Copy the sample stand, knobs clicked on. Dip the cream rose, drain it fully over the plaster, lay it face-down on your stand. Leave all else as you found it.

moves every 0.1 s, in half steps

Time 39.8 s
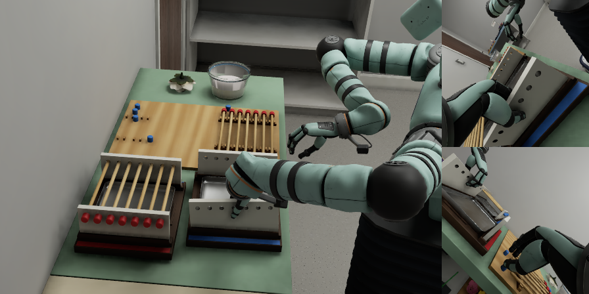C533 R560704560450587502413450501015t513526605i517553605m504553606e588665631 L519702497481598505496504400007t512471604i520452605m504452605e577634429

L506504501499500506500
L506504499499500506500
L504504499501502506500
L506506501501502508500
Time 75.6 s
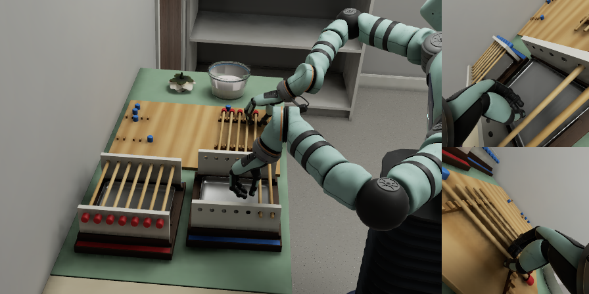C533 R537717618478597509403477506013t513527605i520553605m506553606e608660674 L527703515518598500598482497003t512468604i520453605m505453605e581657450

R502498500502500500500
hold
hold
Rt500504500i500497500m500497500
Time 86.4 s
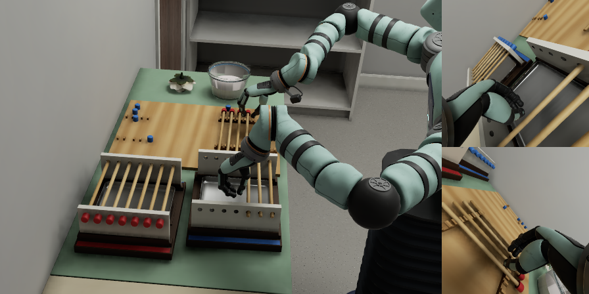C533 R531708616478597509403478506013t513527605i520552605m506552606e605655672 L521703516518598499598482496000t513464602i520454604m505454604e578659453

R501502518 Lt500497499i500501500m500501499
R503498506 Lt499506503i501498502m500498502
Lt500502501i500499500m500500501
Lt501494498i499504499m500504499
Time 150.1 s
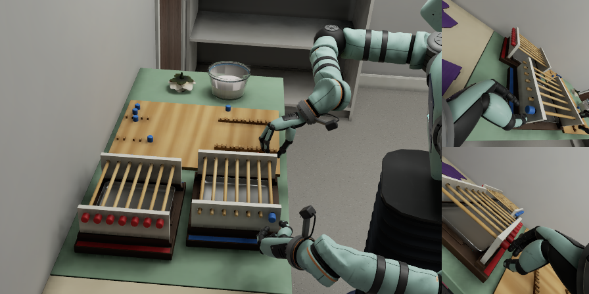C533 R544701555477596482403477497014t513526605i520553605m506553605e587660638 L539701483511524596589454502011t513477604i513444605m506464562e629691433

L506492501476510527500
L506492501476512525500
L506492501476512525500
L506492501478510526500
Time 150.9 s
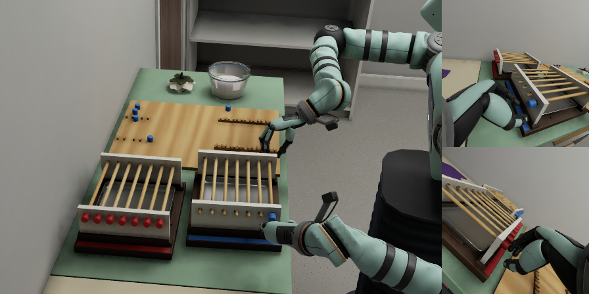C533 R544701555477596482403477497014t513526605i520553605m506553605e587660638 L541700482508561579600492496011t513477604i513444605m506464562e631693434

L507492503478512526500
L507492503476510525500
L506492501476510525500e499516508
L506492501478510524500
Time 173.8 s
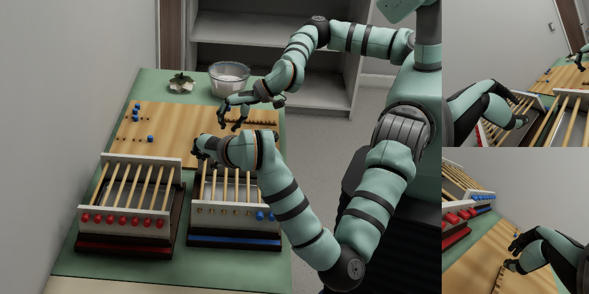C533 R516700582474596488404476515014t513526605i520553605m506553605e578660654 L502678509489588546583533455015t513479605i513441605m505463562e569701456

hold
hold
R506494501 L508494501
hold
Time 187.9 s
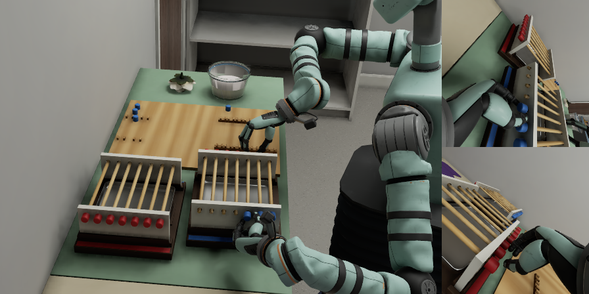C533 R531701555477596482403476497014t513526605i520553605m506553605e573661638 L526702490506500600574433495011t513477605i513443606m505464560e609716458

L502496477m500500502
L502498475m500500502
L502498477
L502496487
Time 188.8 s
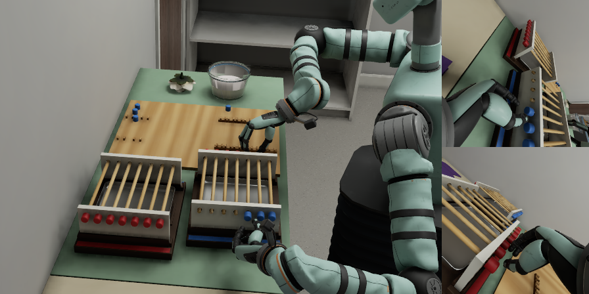C533 R531701555477596482403476497014t513526605i520553605m506553605e573661639 L526702485507500600574433495011t513477605i513443606m505464562e610712454

Le521446460
Le516448465
hold
hold
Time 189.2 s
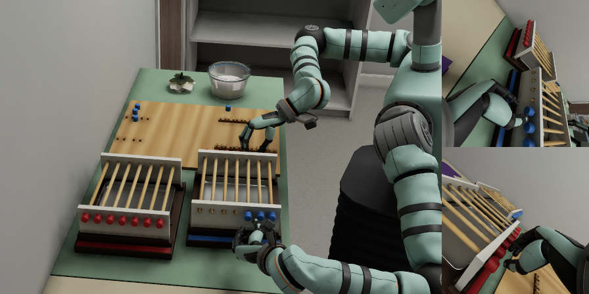C533 R531701555477596482403476497014t513526605i520553605m506553605e573661639 L526702485507500600574433495011t513477605i513443606m505464562e614703448

hold
L502494500495502505500
L504492499490506512500
L504488499485508519500
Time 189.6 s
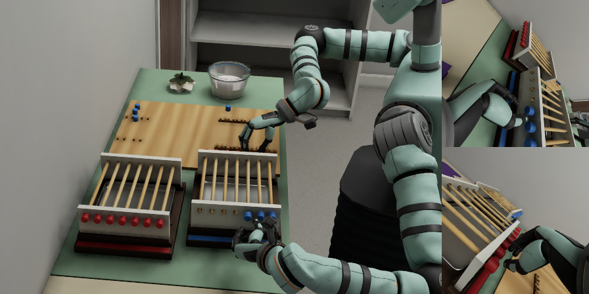C533 R531701555477596482403476497014t513526605i520553605m506553605e573661639 L526702484509506599578438497011t513477605i513443606m505464562e613703448

L504486499482508524500
L504486499478510524500
L504484499478510524500
L504486501478510526500
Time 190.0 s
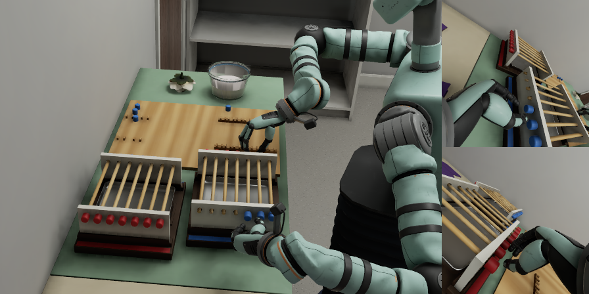C533 R531701555477596482403476497014t513526605i520553605m506553605e573661639 L527700484514524596588453499011t513477605i513443606m505464562e612703447

L506488501476510527500
L506488499476510527500
L506488499476512527500
L504490501478512526500e490516510
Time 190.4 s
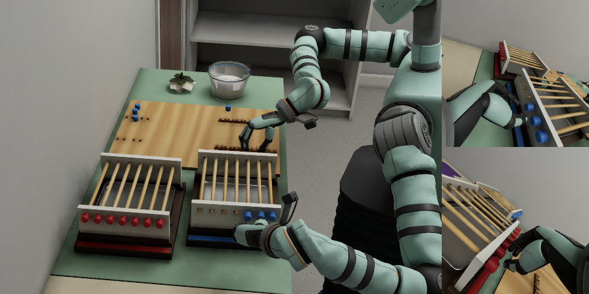C533 R531701555477596482403476497014t513526605i520553605m506553605e573661639 L527699483514545588596473498011t513477605i513443606m505464562e611704448

L504490501478510526500
L506490501476510527500
L508492501476510527500
L506492501478510526500
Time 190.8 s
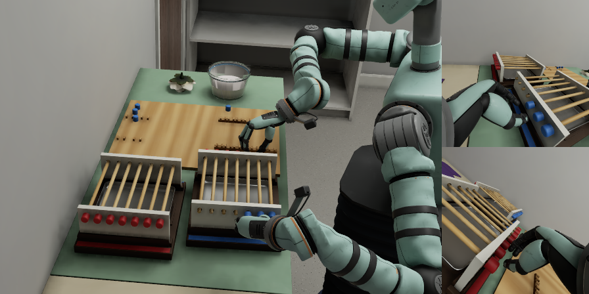C533 R531701555477596482403476497014t513526605i520553605m506553605e573661639 L528698483510562578600492494011t513477605i513443606m505464562e610707450

L506492501478510526500
L506494501476512527500e493520516
L506494501476512527500
L506494501478510526500
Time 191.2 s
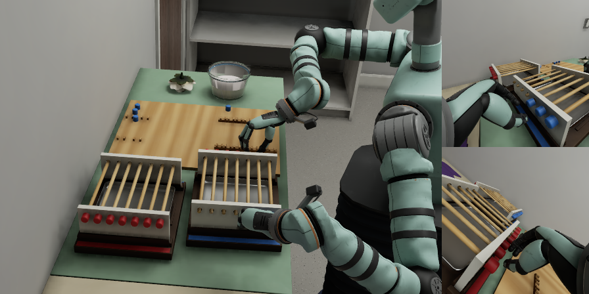C533 R531701555477596482403476497014t513526605i520553605m506553605e573661638 L528698482501576565598511485011t513477605i513443606m505464562e609711453

L508496501478510526500
L509498503476510527500
L509500503476510527500e494528525
L507502503478510524500e493528528
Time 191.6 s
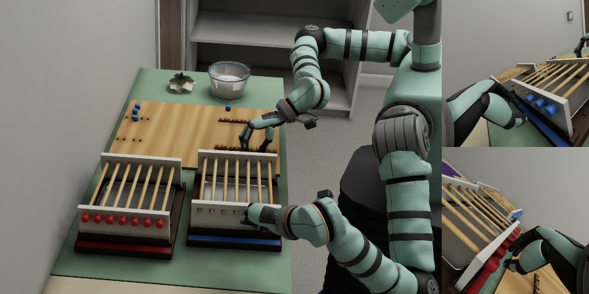C533 R531701555477596482403476497014t513526605i520553605m506553605e573661638 L529699482489585551593527474011t513477605i513443606m505464562e609716458

L505502505482510522500
L507504515488506514500
L506506523495502507500
L503504518
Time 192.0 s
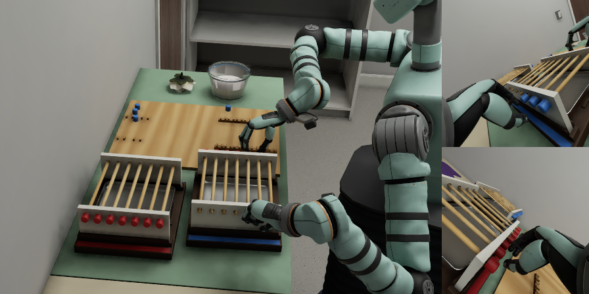C533 R531701555477596482403476497014t513526605i520553605m506553605e573661638 L530701485482588545589534469011t513477605i513443606m505464562e609720463

hold
hold
hold
L502496502498500500500
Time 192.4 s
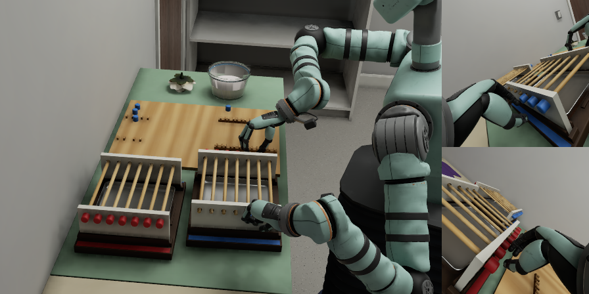C533 R531701555477596482403476497014t513526605i520553605m506553605e573661638 L530701486483588545589534469011t513477605i513443606m505464562e609721463

L503496506
R502498498 L504496509
R501498494 L502496514
R501496492 L502496514
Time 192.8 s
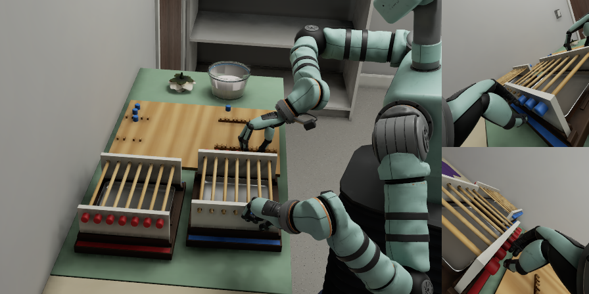C533 R531701555477596482403476497013t513526605i519551604m506553605e573661638 L530701487482588544589533469010t513477605i513445605m505464562e609721464

R504496489i501501501 L502498514
R506496487498500500500 L505498515
R506498487i503504502 L505498517
R506496487 Li500497501e491508508
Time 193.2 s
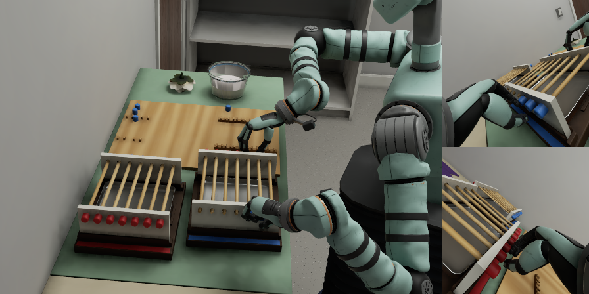C533 R530701554477596483403476498012t513526605i517548604m506553605e573661637 L529701488482588543589533470010t513477605i513446605m505464562e609721464

Ri504507502 Li501496501
Ri505507502
R508498486i505508502 Li501495501
Ri506508502
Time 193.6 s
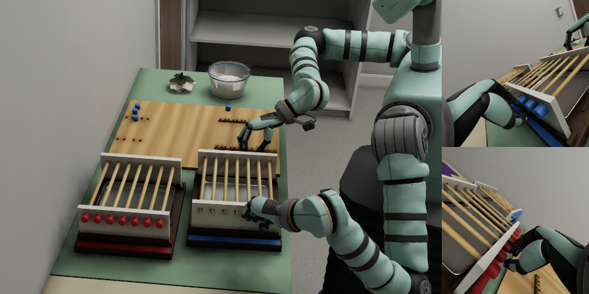C533 R530701554477596483403476499013t513526605i518550605m506553605e573661637 L529701488482588543589533470010t513477605i513446605m505464562e609721464

R508496488i506508502 L504498513i501494501
R506496497500498500500 L503498506502502500500
R501496508500500500500i506508502 L501494496500500500500i501493501
R502494520 L500478488
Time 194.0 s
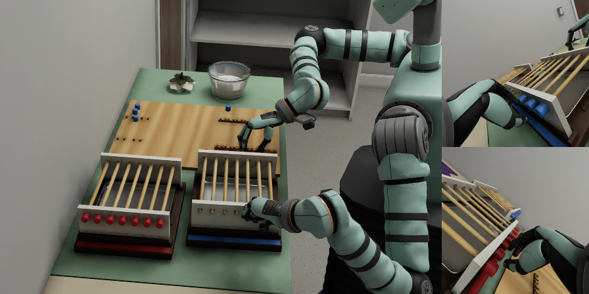C533 R530701556477596483403476499016t513526605i523556607m506553605e573661638 L529700486482588543590533470012t513477605i513442605m505464562e609721464

R506492535 L498460486t500502500i500493501
R512494555i498498499 L483440495498498498500i500499500e463458454
R519496570i496495499 L465430508495494497500i499502500e440444448
R521498584i496495499 L443434524493488495500e422436451
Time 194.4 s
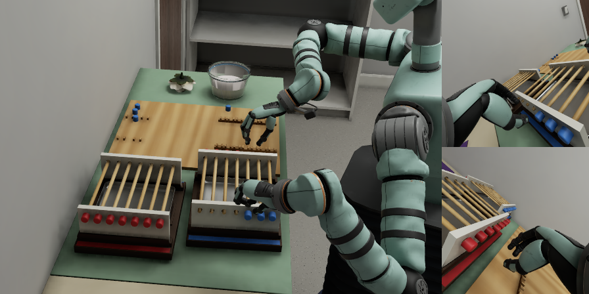C533 R533700569476596482403476499015t513526605i522555606m506553605e576661649 L523688486483590540591530472015t513479605i513440606m505464562e601711454

R525498591 L432446541491486494500i499503500e412434463
R525498593i499498499 L435458558491486494500e412432475
R525498593 L448468574491486494500e420430482
R525498593 L469480589493486495500e429436490
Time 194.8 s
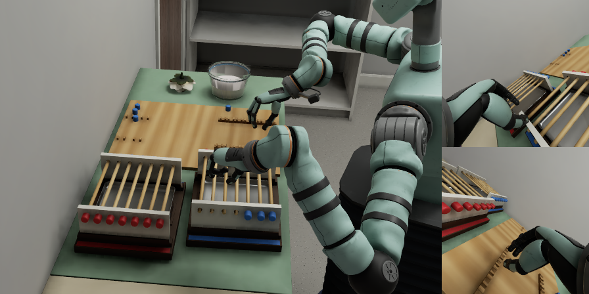C533 R538700589476596482403476499014t513526605i520553605m506553605e587661668 L510680500485594531596522480014t513479605i512442606m505464562e583695446

R525498593 L485492598493488497500e435440498
R527498593 L492500601495492497500e434432504
R525498593 L494502603495494497500e430420509
R525496591 L496502604495492497500e424402520
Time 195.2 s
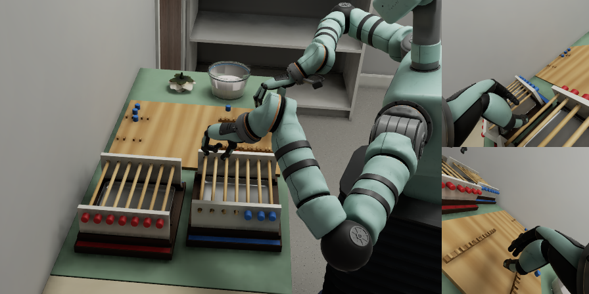C533 R543700610477596482403476499014t513526605i520552605m506553605e604659685 L507681522486596526597518486014t513479605i512442606m505464562e568678447

R525496591 L496502602495492497500e423388532
R524498589 L497504596497492496500e416422554
R524500585 L496504590497492496500e408480574
R522498586 L495502594497494496500e401518595
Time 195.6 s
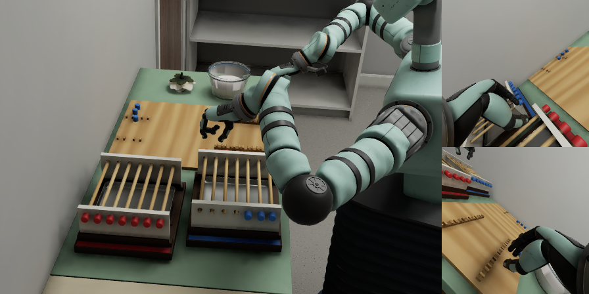C533 R548701630477596482403476499014t513526605i520552605m506553605e625655694 L505682543488597521599514492014t513479605i512442606m505464562e549662458

R522496589 L496502600497494496500
R522498586 L500502604495494497500
R522496577 L502502603493494497500
R519496560 L502504601495494497500
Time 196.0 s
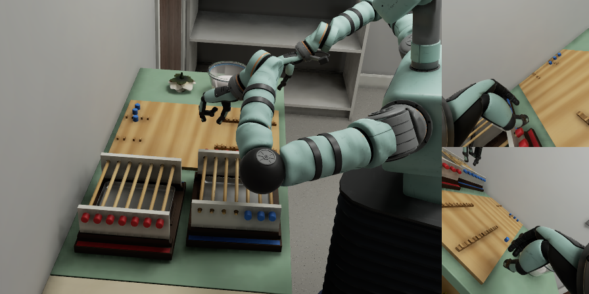C533 R552700648477596482403476499014t513526605i520553605m506553605e644649697 L505684566490598516599511497014t513479605i512442606m505464562e531665483

R511498541 L502504601497494496500
R506498519 L502506599497492496500e472500615
L503508597495492497500e482502613
L505508597497494496500e491500609
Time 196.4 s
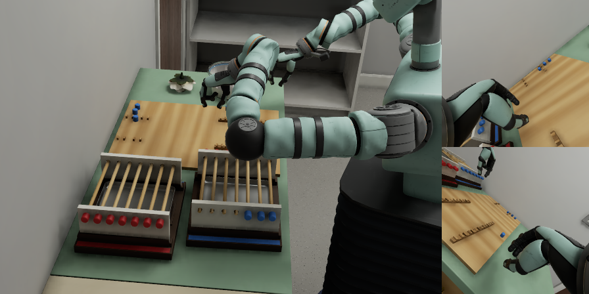C533 R553700652477596483403476499014t513526605i520553605m506553605e649647697 L505686588492599511600508502014t513479605i512442606m505464562e524663509

L507508596497494496500e499500608
L508510598497494496500
L508510598497494496500
L509510596497492496500
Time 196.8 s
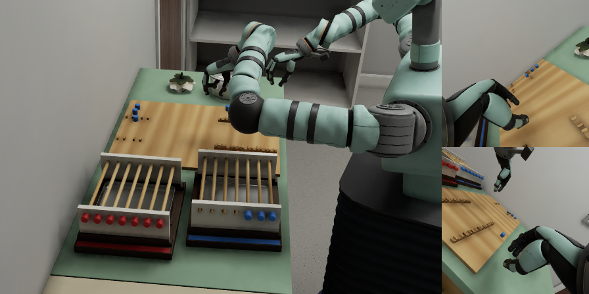C533 R553700652477596483403476499014t513526605i520553605m506553605e649647697 L506688611494600507600505508014t513479605i512442606m505464562e526661533

L509510596497492496500
L507510596499494496500
L509514594499494496500
L517530584497494496500
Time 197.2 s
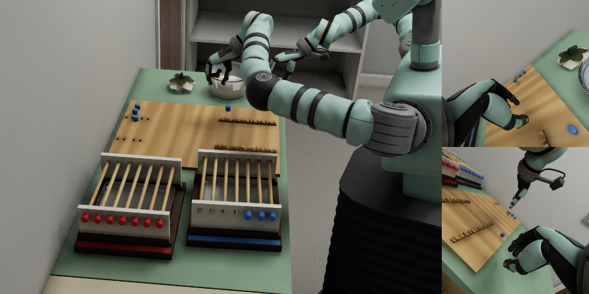C533 R553700652477596483403476499014t513526605i520553605m506553605e649647697 L508692632497600503599503513014t513479605i512442606m505464562e536660557

L527546572497494496500
L535560547499494496500
L538568522499494496500
L532558506499496496500
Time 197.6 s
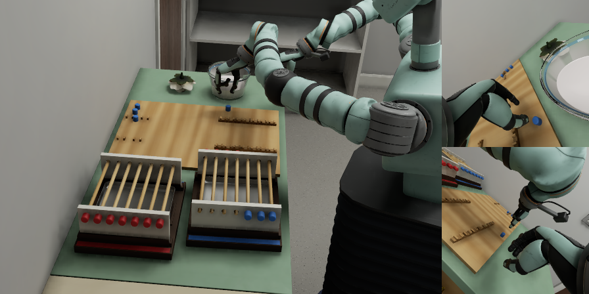C533 R553700652477596482403476499014t513526605i520553605m506553605e648647697 L516705642499600500598501518014t513479605i512442606m505464562e548664571

L522538500
L514520498
hold
L501498496500498500500
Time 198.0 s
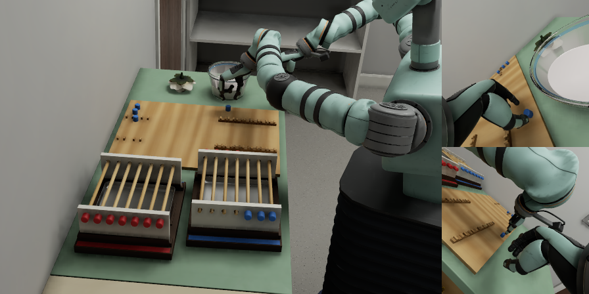C533 R553700652477596482403476499014t513526605i520553605m506553605e648647697 L518710642500600500598500519014t513479605i512442606m505464562e549667571

hold
hold
hold
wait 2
R501498494 L503496491
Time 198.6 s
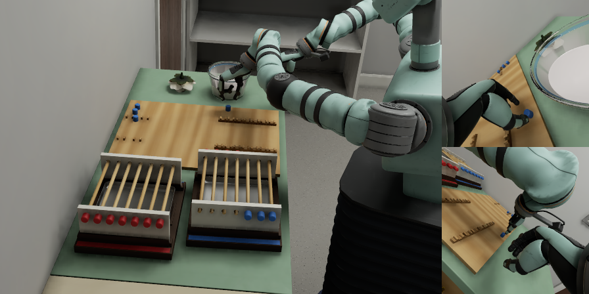C533 R553700652477596482403476499014t513526605i520553605m506553605e648647697 L517710642500600500598500519014t513479605i512442606m505464562e550667572

hold
hold
hold
L501512496
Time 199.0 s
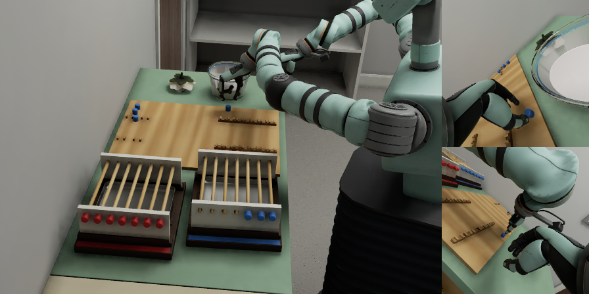C533 R553701652477596482403476499014t513526605i520553605m506553605e648648697 L517710642500600500598500519014t513479605i512442606m505464562e549667571

L501526494
L503530493
R499496496 L503524495
L501512496
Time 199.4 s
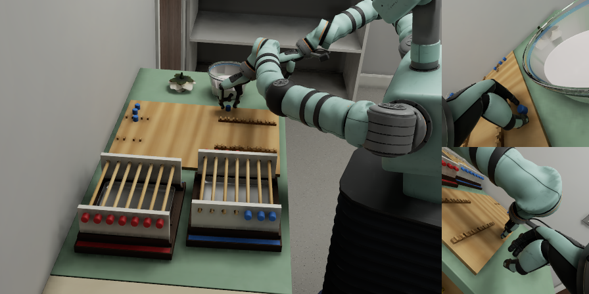C533 R553700652477596482403476499014t513526605i520553605m506553605e648648697 L517717641500600500598500519014t513479605i512442606m505464562e549671571

hold
hold
Lt500497500i500505500
Lt500495500i501507500
Lt500495500i501507500
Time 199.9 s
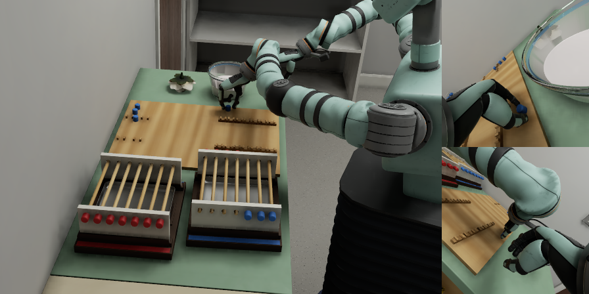C533 R553700652477596482403476499014t513526605i520553605m506553605e648648697 L517717641500600500598500519009t513476605i513447606m505464562e549671571

Lt500495500i501507500
Lt500495500i501507500
Lt500497499i500504498
Lt500493498i501508497m500500499
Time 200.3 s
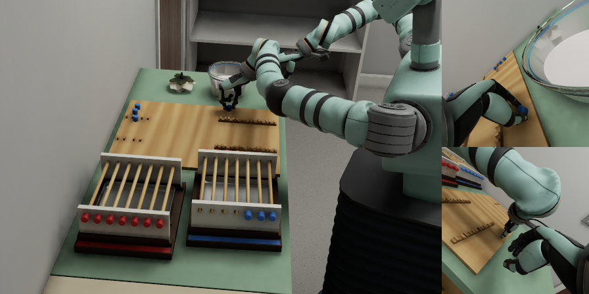C533 R553700652477596482403476499014t513526605i520553605m506553605e648648697 L517717641500600500598500519005t513475605i513450606m505464562e549671571

L501498496t501488496i502512495m500500497
Lt501487496
Lt501486496i502513496m500500497
Lt501487496i502513495m500500497
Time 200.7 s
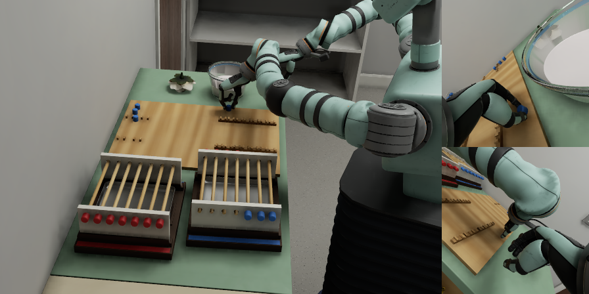C533 R553700652477596482403476499014t513526605i520553605m506553605e648648697 L517717641500600500598500519004t513473604i513450606m506463559e549671571

hold
Lm500500497
R499496494 L501494496t501491497i501509497
R489494482e474500501 L501476496t501494498i500506498m500500497
